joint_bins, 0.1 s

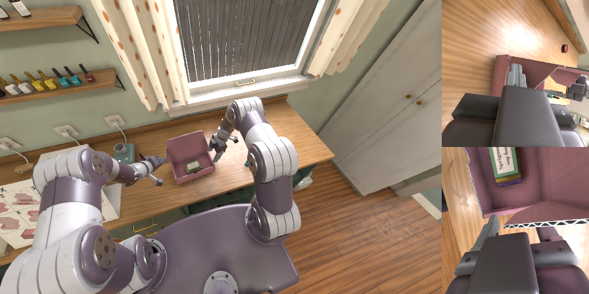R joints 3 36 43 71 36 40 -128, 476 -123 75, -4 38 -92, 100 9 0, 70. L joints 8 3 75 83 117 35 -104, 480 130 135, 58 -44 -68, 6 -82 58, 0. Torso joints 809. Base. Camera 9 -22 815, 55 -18 -81, -31 -95 0

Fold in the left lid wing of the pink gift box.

128 128 128 128 128 128 128 190 120 126 131 127 137 125 127 0 128 128 128 128
